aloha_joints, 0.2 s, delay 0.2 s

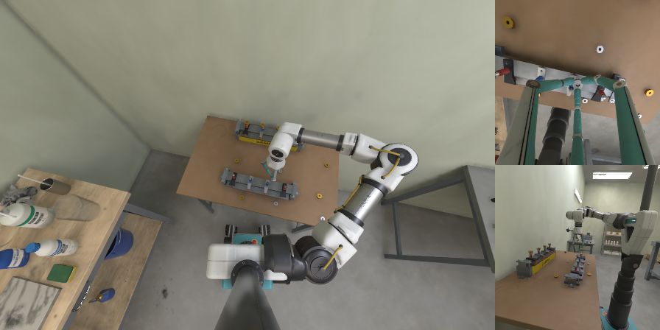R joints 114 45 -115 117 -80 76 6, 414 -126 136, 1 0 -100, -48 -88 0, 16, tips 0 -13 199, 13 8 199, -13 8 199. Torso joints 372. Base. Camera 60 -7 1024, 41 1 -91, 2 -100 0
[1.990, 0.782, -1.999, 2.034, -1.396, 1.324, 0.104, 0.09, 0.000, -0.013, 0.199, 0.013, 0.008, 0.199, -0.013, 0.008, 0.199, 0.372, 0.000, 0.000, 0.000]

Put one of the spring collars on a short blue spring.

[2.028, 0.752, -1.982, 2.119, -1.360, 1.327, 0.207, 0.01, 0.000, -0.004, 0.196, 0.000, 0.001, 0.195, 0.000, 0.000, 0.194, 0.372, 0.000, 0.000, 0.000]
